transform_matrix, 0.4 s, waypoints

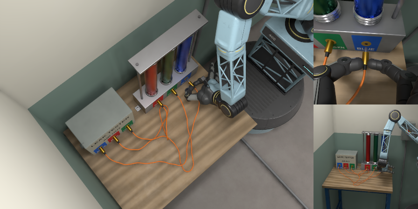R 530 -154 53, 0 -73 -68, -100 0 -1, 7, tips 0 -17 158, 30 126 155, 0 14 160, -30 126 155. Base. Camera 994 124 1448, -19 -22 -96, -75 66 0
matrix: -0.010 -1.000 0.003 0.530 -0.683 0.004 -0.730 -0.154 0.730 -0.009 -0.683 0.053; gripper: 0.007; thumb: 0.000 -0.017 0.158; index: 0.030 0.126 0.155; middle: 0.000 0.014 0.160; ring: -0.030 0.126 0.155
base: 0.000 0.000 0.000

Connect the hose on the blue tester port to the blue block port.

matrix: -0.010 -1.000 0.004 0.530 -0.683 0.004 -0.730 -0.162 0.730 -0.010 -0.683 0.053; gripper: 0.000; thumb: 0.000 -0.001 0.148; index: 0.030 0.127 0.156; middle: 0.000 -0.011 0.143; ring: -0.030 0.127 0.156
base: 0.000 0.000 0.001
